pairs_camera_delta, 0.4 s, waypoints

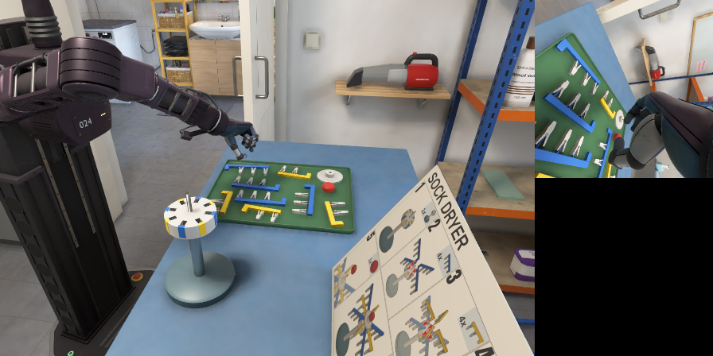R -45 -60 938, 52 82 24, 46 -50 73, 13, tips 14 21 91, 14 57 92, 5 37 63, -8 34 55, -18 33 50. Base. Camera 556, -1 -86 -52

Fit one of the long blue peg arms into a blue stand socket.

position x=+20 y=+56 z=+59 rotation rx=-4.1 ry=-8.8 rz=-14.8 grip=-2 thumb thumb_x=+0 thumb_y=+1 thumb_z=+0 index index_x=-1 index_y=-1 index_z=+0 middle middle_x=+0 middle_y=+0 middle_z=+0 ring ring_x=+0 ring_y=+0 ring_z=+1 little little_x=+0 little_y=+0 little_z=+0
